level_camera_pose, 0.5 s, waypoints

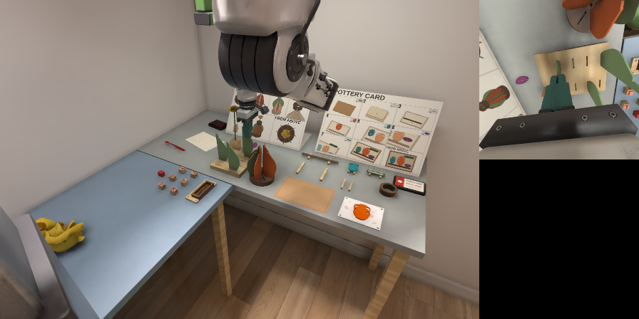R 17 516 971, 0 100 0, -51 0 -86, 2. Base. Camera 1452, -2 55 83, 100 4 0
R504629493500600500449500414002 B500500500

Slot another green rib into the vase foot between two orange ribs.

R507618488501600500520500402000
